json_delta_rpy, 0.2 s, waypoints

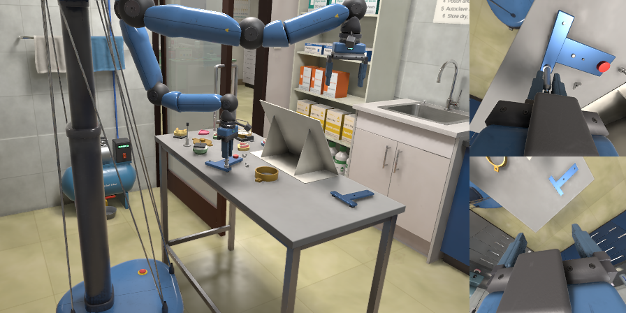R 707 -448 452, 0 0 -100, 94 -35 0, 94. L 446 -41 78, 0 0 -100, 74 67 0, 21. Base. Camera -28 -1563 648, 30 89 -34, 95 -30 4

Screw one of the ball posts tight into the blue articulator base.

{"right": {"position": {"x": -0.1, "y": 0.2, "z": 0.1}}, "left": {"position": {"x": -0.9, "y": 0.0, "z": -0.3}, "rotation": {"roll": 0.0, "pitch": 0.0, "yaw": -0.2}, "grip": 0.00}, "base": {"forward": 0.0, "left": 0.1, "turn_left": 0.0}}
